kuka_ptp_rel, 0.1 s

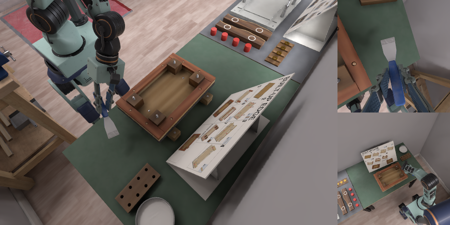R joints -25 15 -23 126 -32 46 32, 396 -104 149, -1 -47 -88, -10 -88 47, 25. Torso joints 389. Base. Camera 821 -193 706, -35 34 -87, 76 65 -5

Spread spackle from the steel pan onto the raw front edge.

PTP_REL {A1 -3.36, A2 -1.03, A3 0.98, A4 3.03, A5 -1.96, A6 1.62, A7 5.18}
GRIP(0.0)
